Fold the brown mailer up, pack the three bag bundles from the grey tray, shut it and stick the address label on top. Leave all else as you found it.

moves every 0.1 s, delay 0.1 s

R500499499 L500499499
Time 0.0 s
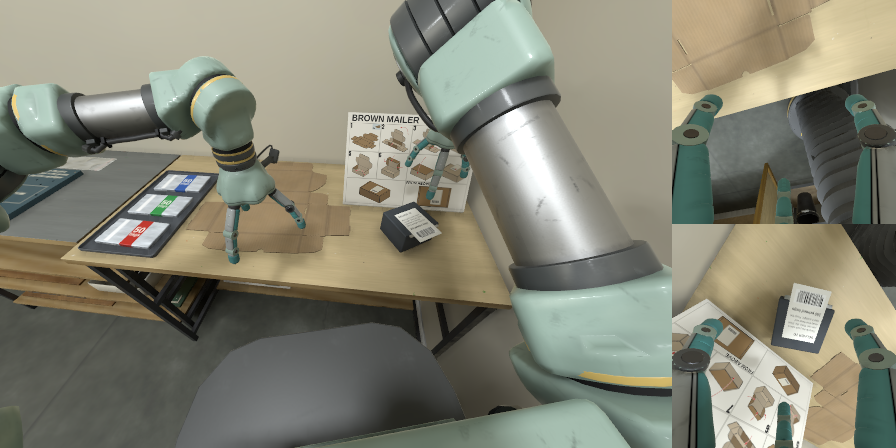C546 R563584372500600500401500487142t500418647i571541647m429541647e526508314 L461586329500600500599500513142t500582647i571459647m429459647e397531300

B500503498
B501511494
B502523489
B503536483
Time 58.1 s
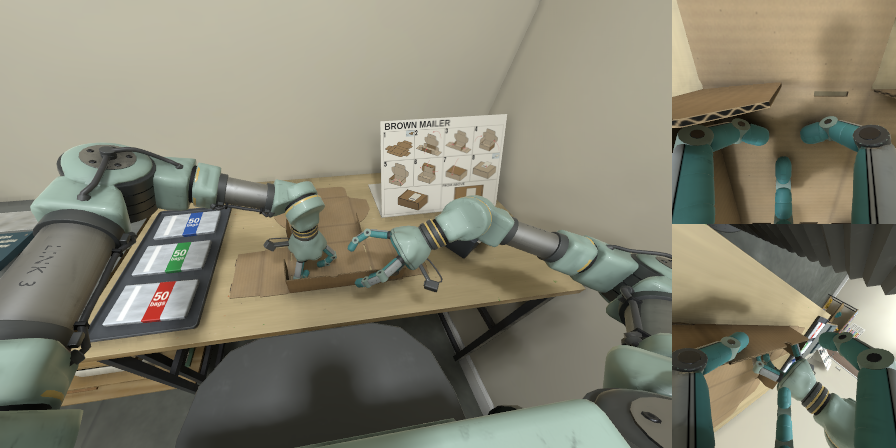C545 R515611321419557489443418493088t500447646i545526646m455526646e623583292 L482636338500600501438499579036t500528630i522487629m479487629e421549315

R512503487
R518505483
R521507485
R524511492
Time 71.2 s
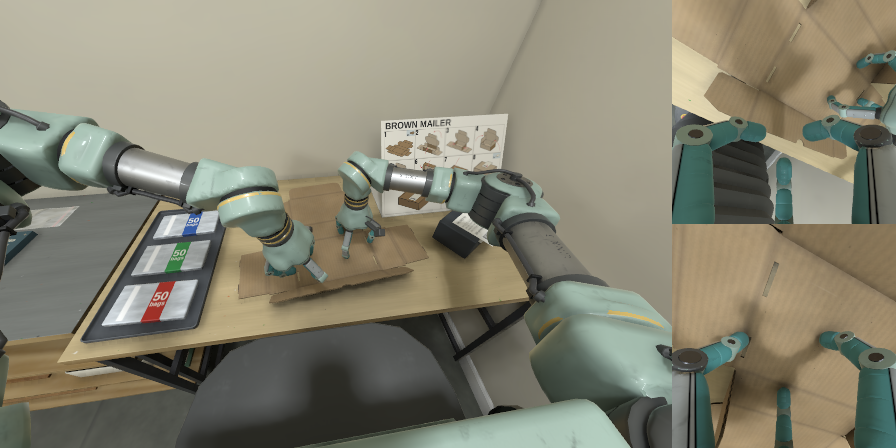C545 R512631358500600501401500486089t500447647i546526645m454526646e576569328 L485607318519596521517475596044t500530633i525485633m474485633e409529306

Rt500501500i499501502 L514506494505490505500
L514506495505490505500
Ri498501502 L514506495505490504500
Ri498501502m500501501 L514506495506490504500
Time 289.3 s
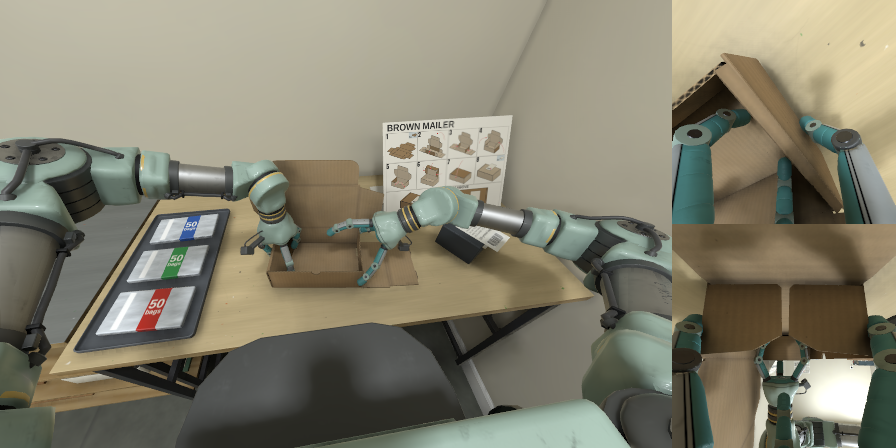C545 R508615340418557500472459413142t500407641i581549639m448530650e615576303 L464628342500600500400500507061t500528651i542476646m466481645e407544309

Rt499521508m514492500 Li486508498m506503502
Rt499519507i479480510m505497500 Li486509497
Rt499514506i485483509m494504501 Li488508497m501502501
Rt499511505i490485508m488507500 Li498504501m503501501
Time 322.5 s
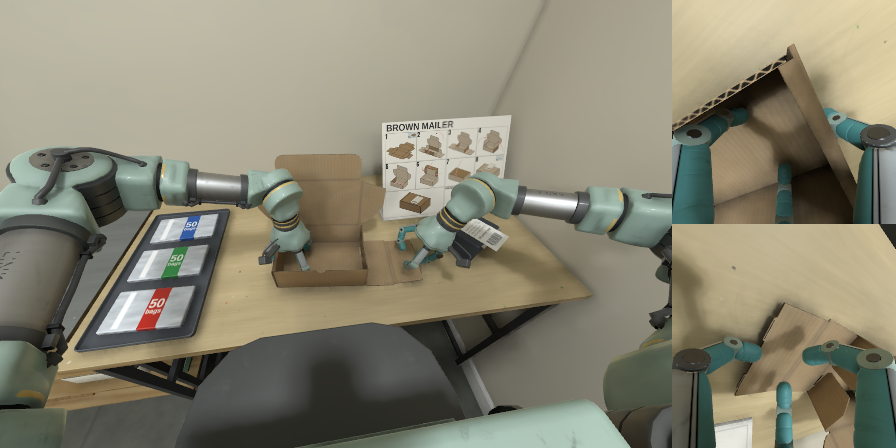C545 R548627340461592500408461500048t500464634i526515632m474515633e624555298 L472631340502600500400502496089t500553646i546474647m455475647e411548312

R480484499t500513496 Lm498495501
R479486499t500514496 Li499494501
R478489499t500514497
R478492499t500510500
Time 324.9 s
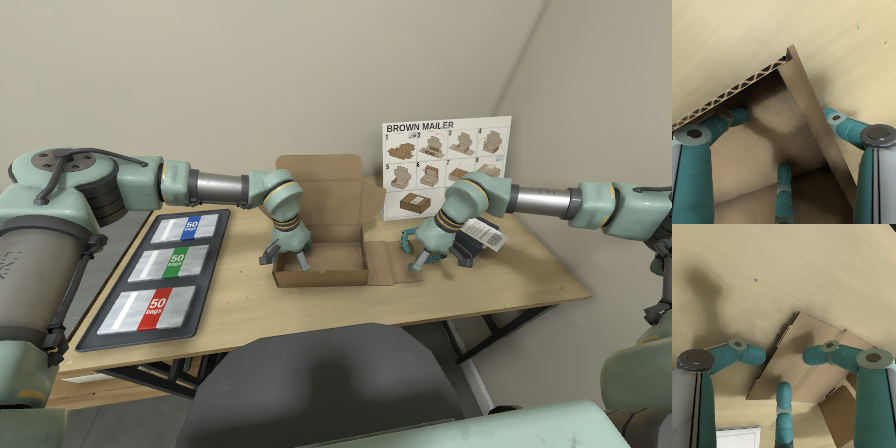C545 R553633340476597500403476499044t500470632i526515632m474515633e621556302 L473631340502600500400502496089t500553646i546473647m455474646e412549312

R490503499500500503500
R491498499500500510500
R493496499500500515500t500500501
R495493499500500519500
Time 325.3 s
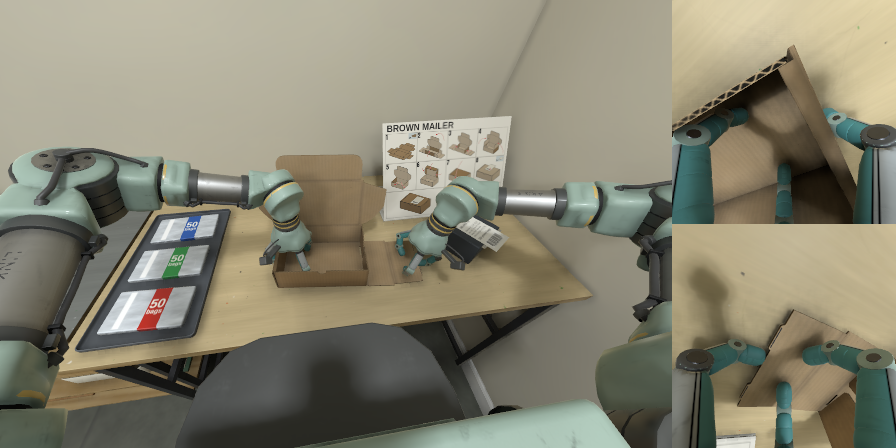C545 R550633340472596500404472499045t500468632i526515632m474515633e622557301 L473631340502600500400502496089t500553646i546473646m454474646e412549312

R496491499499500521500
R495489499499500519500t500504500
R494487500500500516500
R493485500501500510500
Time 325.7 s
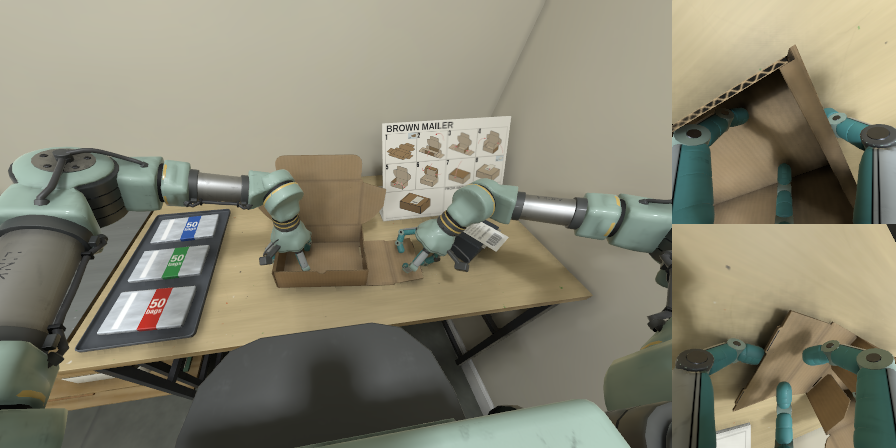C545 R548630340452588499412452499044t500470633i526515632m474515633e627560294 L472631340502600500400502496089t500553646i546474646m454474646e411549312

R491485500500500505500
R489486500500500500500
R488489500500500497500
R491493500t500501499 Li497498502m499495502
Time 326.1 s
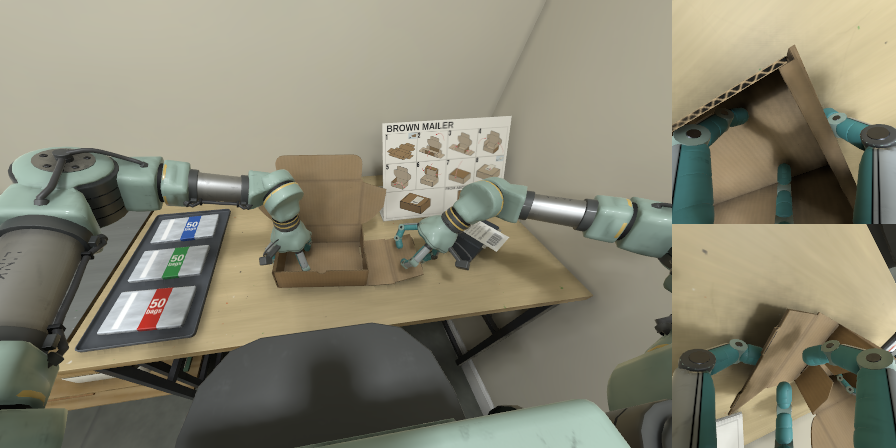C545 R545625340448585500415448499044t500470633i526515632m474515633e626559295 L472631340502600500400502496089t500553646i546474646m455474646e411549312

R495497499500500498500
hold
Rt500500499 Lm498494501
hold
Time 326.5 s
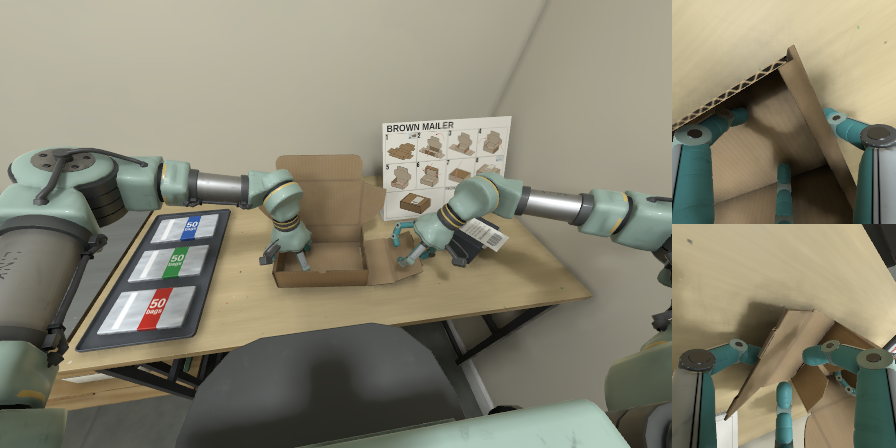C545 R543624340450586500414450499044t500470632i526515632m474515633e626558296 L473631340502600501400502496089t500553646i546474647m455474647e411549312

R497497500500500499500
R489489500500500495500 Li497499501
R480479499500500491500 Lm498494500
R474471499500500490500
R472469499500500492500t500501500
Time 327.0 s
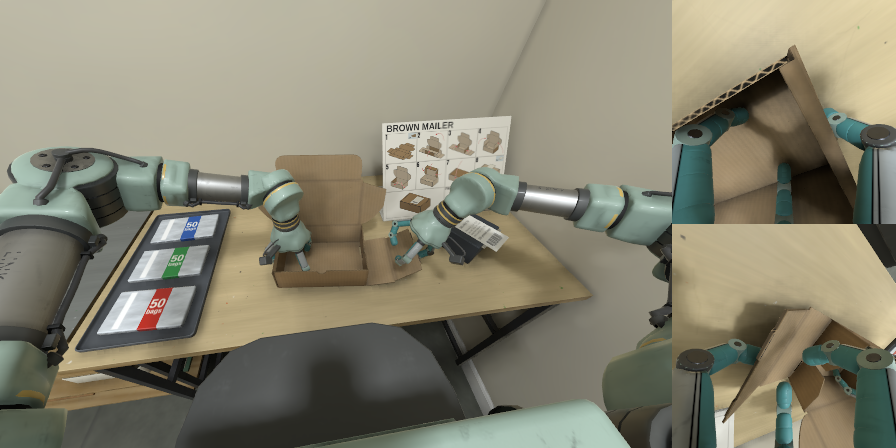C545 R538619340456590500410456499044t500469632i526515632m474515633e621555301 L472631340502600500400502495089t500553646i546474647m455474647e411549312

R470471500500500493500e475479525 Li496498500
R467474499500500494500e471477526
R464478499e469481526
R461482499 Li496499501
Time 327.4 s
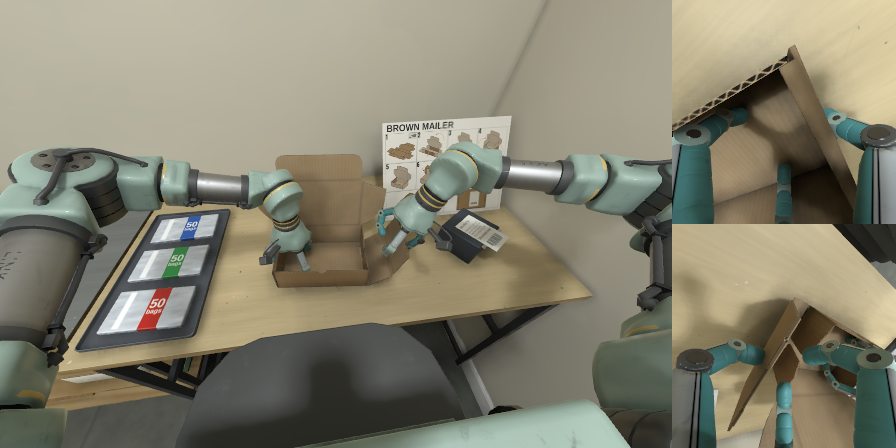C545 R530611340463593500407463499044t500469632i526515632m474515633e612547310 L473631340502600501400502495089t500553646i546474646m454474646e411548312

R460487500
R459491500t500501501
R459496499500500500500
R459501499
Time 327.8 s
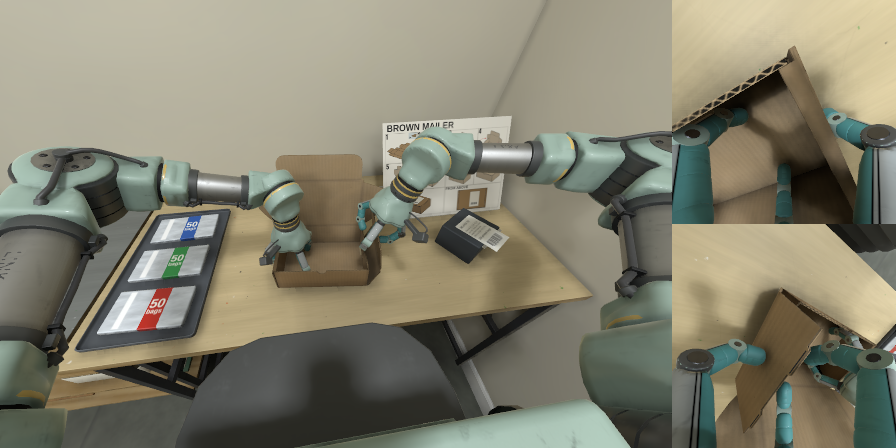C545 R516606340464593500407464499044t500470633i526515632m474515633e602545317 L473631340502600501400502495089t500553646i546473646m454474646e412549312

R461508499
R466511499
R484502499500500504500 Li496500502
R507490500500500508500t500501500i497498499m502498499
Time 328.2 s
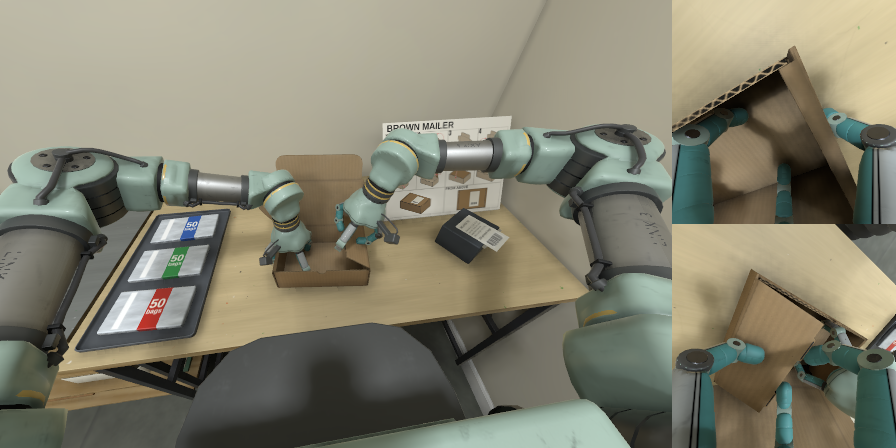C545 R503609339464593500407464499045t500469633i526516633m474515633e592546323 L473631340502600501400502495089t500553646i546473646m454474646e412549312

R533478501500500513500i500499500m500500499
R549474500500500516500t500499500m499500500 Li495500502
R559479500500500518500m499501500e568513450 Li495501502
R563486500500500517500
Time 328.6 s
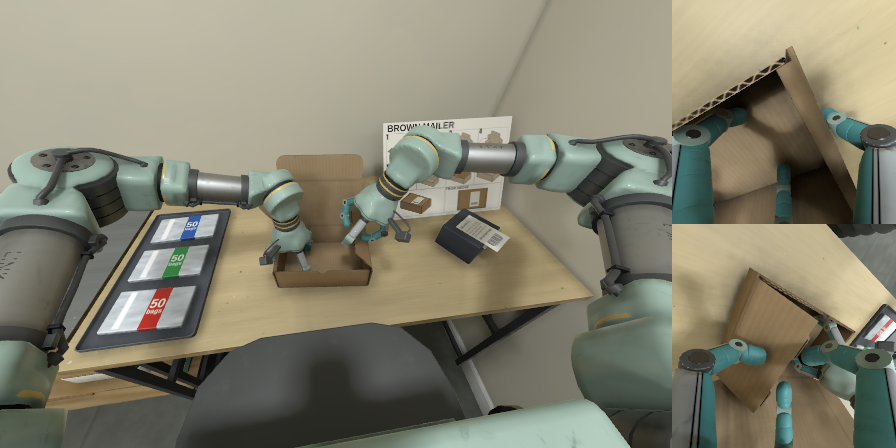C545 R516601339448585500415448499044t500470633i526515633m474515632e611549311 L473631340502600500400502495089t500553646i546473647m454474646e411549312

R565495501500500513500
R565501501
R565504501
R561506500499500501500 Li496500501
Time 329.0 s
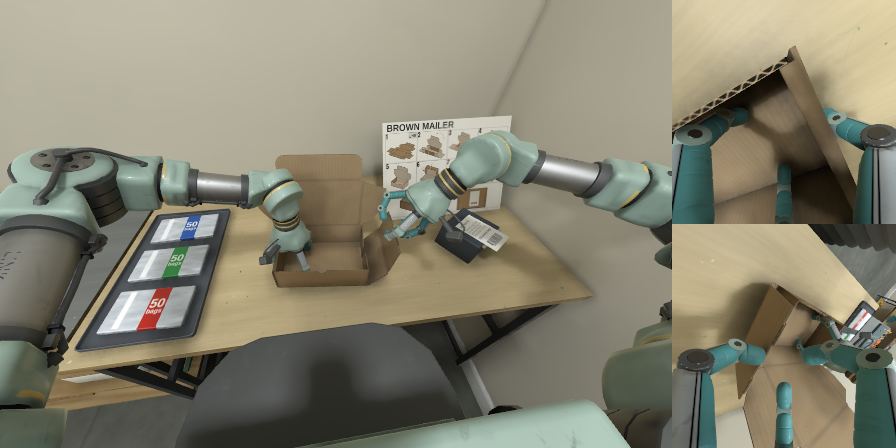C545 R536600340438579500421438499044t500469633i526515633m474515632e628554293 L473631340502600500400502495089t500553646i545474647m454474646e411549312

R542504500
R521502500
R504500500500499499500 Lm499494501
hold
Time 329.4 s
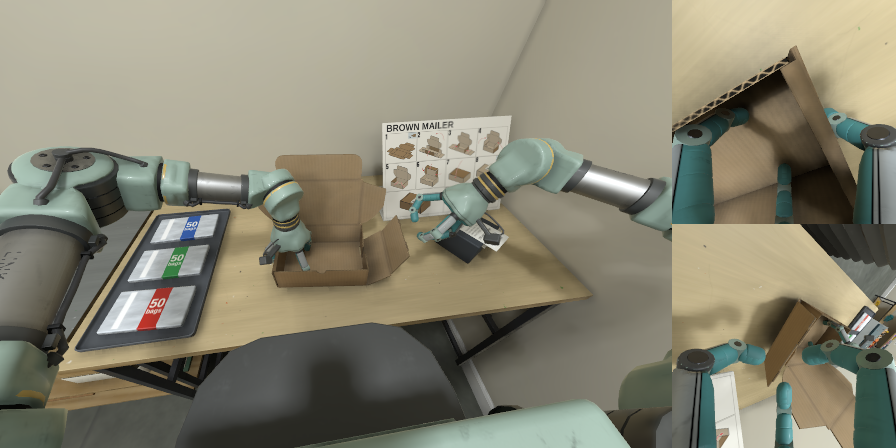C545 R550601340438578500422438499044t500469633i526515633m474515632e632554287 L472631340502600500400502495089t500553646i545474647m454474646e411549312

hold
R501507502500500501500t500497502i505503504m495503504
R503515504t500493509i508505512m492505512 Lm499494501
R502526506500500503500t500489513i507505511
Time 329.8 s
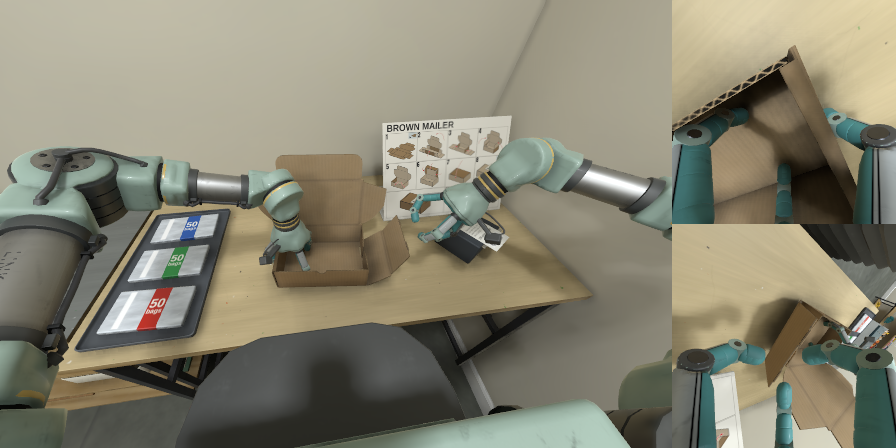C545 R550602340438578500422438499049t500468634i529516635m472517635e632555287 L473631340502600500400502495089t500553646i546474647m454474647e411549312

R496530506500500505500i507505509m493504509
R484530504500500506500m496502504
R472524501500500507500t500496502
R461515499500500506500t500499499e487510519
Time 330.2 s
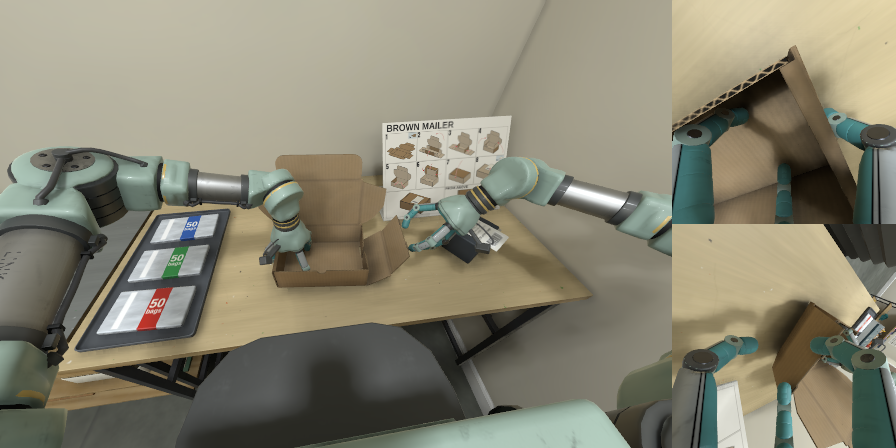C545 R546613342433574499426433499070t500458647i537522646m463522646e630560289 L472631340502600500400502495089t500553646i546474647m454474647e411549312

R454506499t500499499e484506523
R452499499500500502500e481501527
R453496499 Li495500501
R456495499500500500500
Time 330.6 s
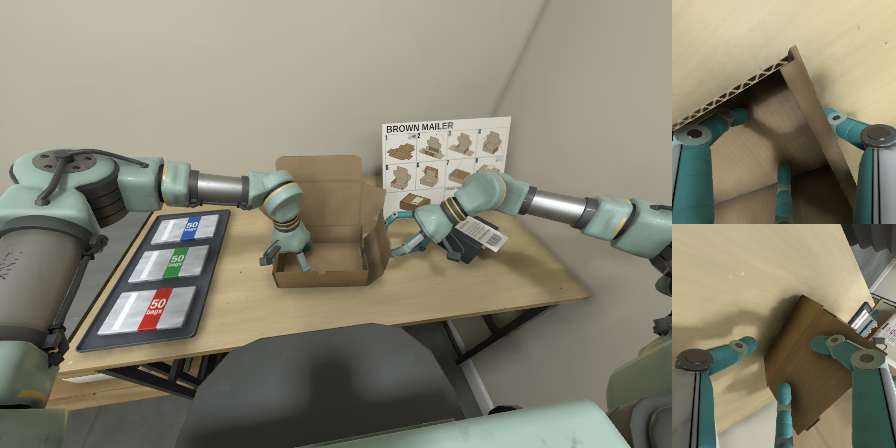C545 R532615342430571499429430499070t500457646i537522646m462522646e624562297 L473631340502600500400502495089t500553646i546474647m455474647e411549312

R458493499500500498500
R460493499500500496500 Lm500494501
R463495499500500495500i501502500
R472499499500500491500
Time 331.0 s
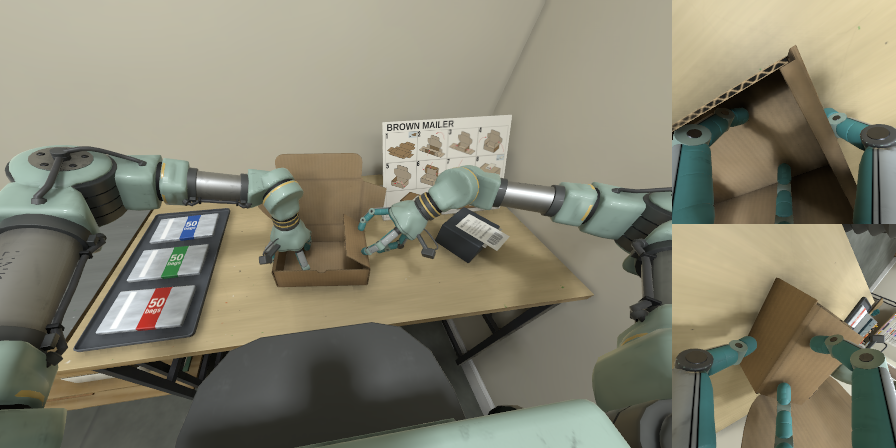C545 R518612342432573499427432499070t500457646i537520646m462522646e616559307 L472630340502600500400502495089t500553646i546474647m454474647e411548312

R482502499500501488500
R491503499501501485500
R492504499501500484500 Li495500500
R492505499500500483500
